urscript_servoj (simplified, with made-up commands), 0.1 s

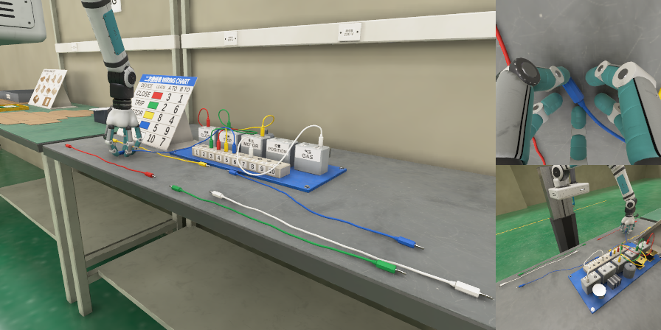R joints -32 70 82 11 28 86, 539 323 17, -4 8 -100, 44 -89 -9, 39, tips 0 -28 146, 25 -8 147, 16 22 147, -16 22 147, -25 -9 147. Torso joints 852. Camera -80 -672 302, 77 57 -29, 59 -80 2
servoj([-0.5522, 1.2158, 1.4271, 0.1912, 0.4917, 1.4948])
rq_move(192)
set_thumb([0.000, -0.028, 0.146])
set_index([0.025, -0.008, 0.147])
set_middle([0.016, 0.022, 0.147])
set_ring([-0.016, 0.022, 0.147])
set_little([-0.025, -0.009, 0.147])
set_torso([0.852])

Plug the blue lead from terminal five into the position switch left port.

servoj([-0.5528, 1.2287, 1.4180, 0.1884, 0.4897, 1.4989])
rq_move(220)
set_thumb([0.000, -0.029, 0.146])
set_index([0.021, -0.007, 0.147])
set_middle([0.013, 0.017, 0.147])
set_ring([-0.013, 0.017, 0.147])
set_little([-0.021, -0.007, 0.147])
